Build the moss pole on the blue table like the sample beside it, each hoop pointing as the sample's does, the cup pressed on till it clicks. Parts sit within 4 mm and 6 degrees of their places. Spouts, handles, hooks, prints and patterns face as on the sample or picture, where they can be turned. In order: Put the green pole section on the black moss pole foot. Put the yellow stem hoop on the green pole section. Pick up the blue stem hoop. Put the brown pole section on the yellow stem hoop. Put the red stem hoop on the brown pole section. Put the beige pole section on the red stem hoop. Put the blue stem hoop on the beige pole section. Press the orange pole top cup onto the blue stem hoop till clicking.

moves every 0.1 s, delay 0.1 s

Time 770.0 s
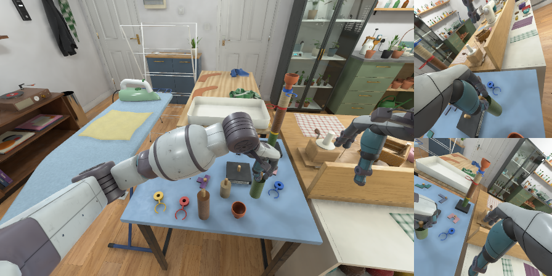C538 R599578330501600500531499595119t521486652i530630654m506630655e656578227 L549614350500600500415500447005t522453653i533425654m509430654e420603328 E518538

L484474546t500495499i499503500
L484483548t500495498i499504499
L484492549t500494498m500502499
L487500545i499504498e493489504
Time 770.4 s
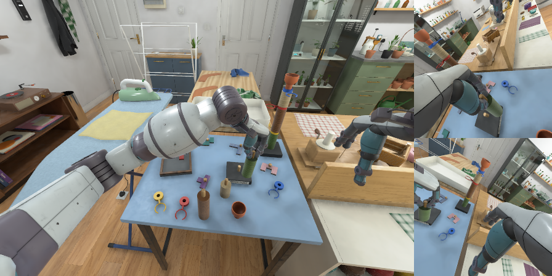C538 R599578330501600500531499595119t521486652i530630654m506630655e656578227 L542604371500600500415500447002t521451652i533424654m509432653e417595333 E518538

L490505536i499504499
L494506524
L497507511
L499506503
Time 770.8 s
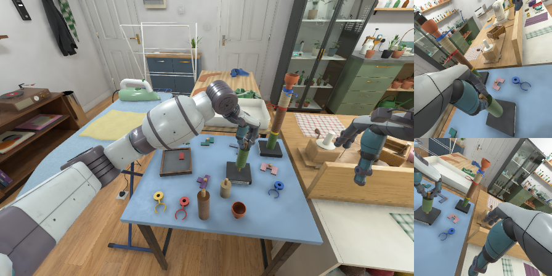C538 R599578330501600500531499595119t521486652i530630654m506630655e656578226 L540606381500600499415500447002t521451652i533424654m509432653e416592333 E518538

L499505500
L500503500
hold
hold
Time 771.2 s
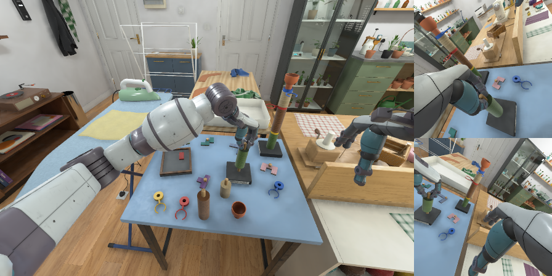C538 R599578330501600500531499595119t521486652i530630654m506630655e656578227 L539608382500600500415500447002t521451652i533424654m509432653e415593333 E518538

L500500499
hold
hold
hold
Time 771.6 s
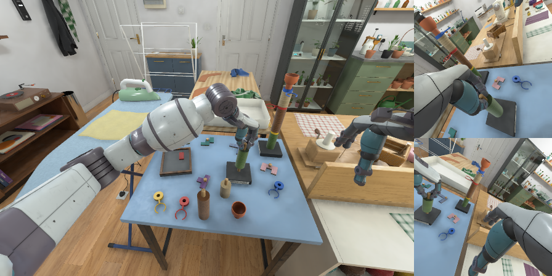C538 R599578330501600500531499595119t521486652i530630654m506630655e656578227 L539608382500600500415500447002t521451652i533424654m509432653e415593333 E518538

L497500500501500498500t501495499i499505498m500501500
L495500500501500496500
L494501500501500496500
L496502500501500497500
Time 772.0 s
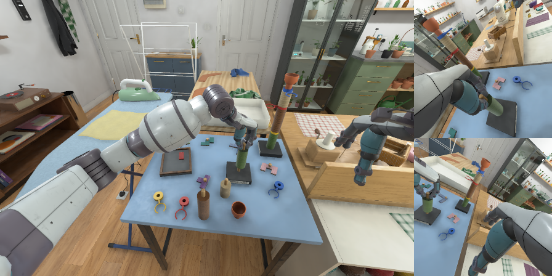C538 R599578330501600500531499595119t521486652i530630654m506630655e656578227 L538608382503600501415503447002t521451653i533425654m509432654e413594332 E518538

L498505500
L499507500500500499500
L500509499
L499512499
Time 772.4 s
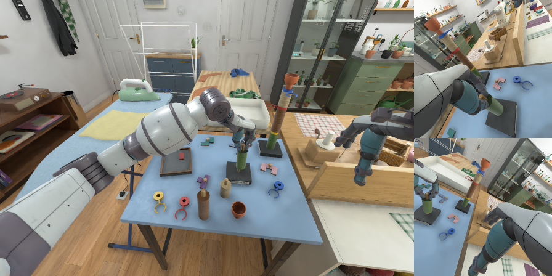C538 R599578330501600500531499595119t521486652i530630654m506630655e656578227 L538610382506600502415506447002t521451653i533425653m509432654e411596330 E518538

L499516499
L499521500t501493498i500502500m500502499
L500526501
L500531502
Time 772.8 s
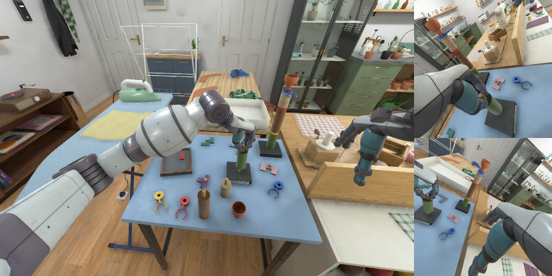C537 R600577331501600501531499595119t521486652i530630654m506630655e656578228 L538610382507600502415507447000t522448652i534422654m509433653e411597330 E518538

L499536502
L499541502
L498542502
L498543502
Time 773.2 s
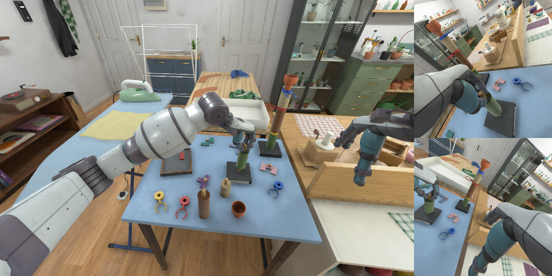C537 R600577331501600501531499595119t521486652i530630654m506630655e656578229 L539611383509600504416510447000t523443650i535418655m509434651e410599330 E518538

hold
hold
L496542503
hold
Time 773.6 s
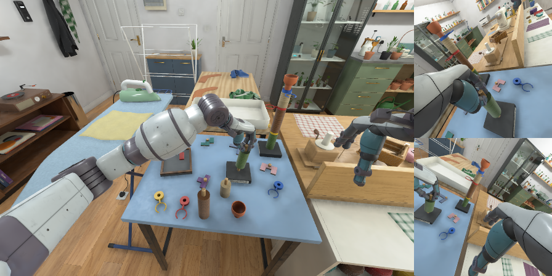C537 R600577331501600501531499595119t521486652i530630654m506630655e656578228 L539611383510599504416511448000t525439648i535414656m508437649e410599330 E518538

hold
hold
R501502504 L501504504500500500500
hold
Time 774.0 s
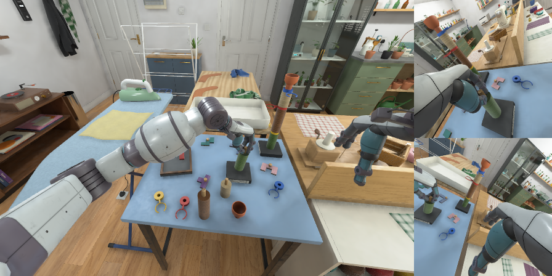C538 R600577330501600501531499595119t521486652i530630654m506630655e656578227 L538615382510599503416510447000t525439648i535415656m508439650e409600328 E518538

R501502502 L502503502
hold
hold
L501498501
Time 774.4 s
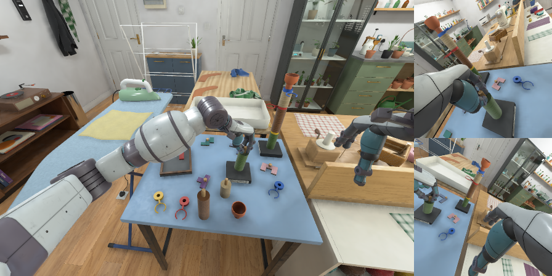C538 R599578330501600500531499595119t521486652i530630654m506630655e656578227 L538614382510599504416510447000t525441650i535417656m508439650e409600327 E518538

L501492502
L501488502500500501500t498503501i498507498
L500487501500500501500t499498499i499504499
L498489500499500502500t499495498
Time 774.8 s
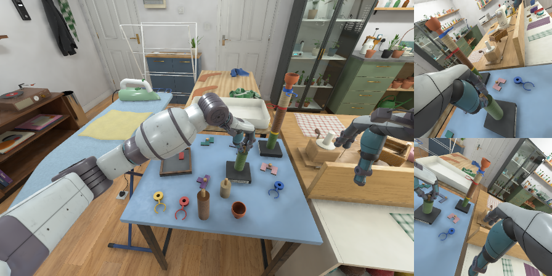C538 R599578330501600500531499595119t521486652i530630654m506630655e656578226 L538611382509600503415509447000t524447652i534421655m509436652e410598328 E518538

L496493501499500502500m500501500
L496495501499500503500m500501500
L496498501499500503500t500495498
L497500500t500494498i499505499
